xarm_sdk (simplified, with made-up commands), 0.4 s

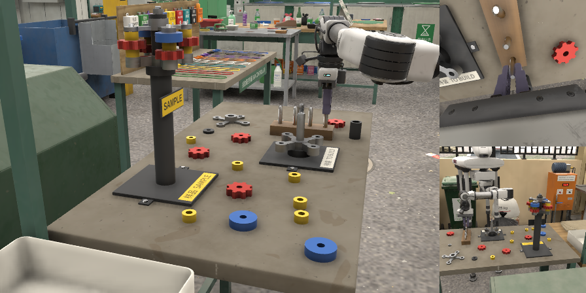R 626 -301 934, 0 0 -100, -30 -95 0, 11. Base. Camera 903 983 1265, 2 -94 -33, -100 -2 0
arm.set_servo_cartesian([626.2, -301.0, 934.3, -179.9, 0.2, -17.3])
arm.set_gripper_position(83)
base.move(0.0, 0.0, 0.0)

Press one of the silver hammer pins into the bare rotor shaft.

arm.set_servo_cartesian([660.8, -273.2, 991.4, -179.8, 0.2, -17.3])
arm.set_gripper_position(45)
